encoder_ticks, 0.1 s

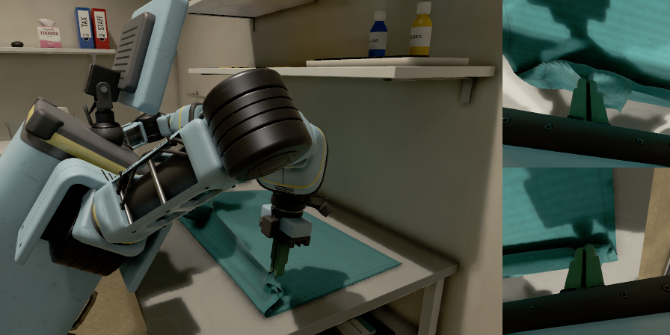R joints 2 135 31 121 125 -69 46, 418 -279 843, -16 1 -99, 0 -100 -1, 2. L joints 137 39 -87 102 115 -104 67, 465 177 886, -27 0 -96, 0 -100 0, 2. Torso joints 251. Base. Camera 55 -799 1236, 48 83 -27, 86 -50 0
2075,3581,2402,3429,3469,1267,2576,2,3607,2490,1059,3209,3357,863,2811,2,251,0,0,2048

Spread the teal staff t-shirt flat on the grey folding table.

2005,3587,2443,3369,3484,1223,2555,0,3593,2455,1022,3119,3367,854,2746,0,251,0,0,2048
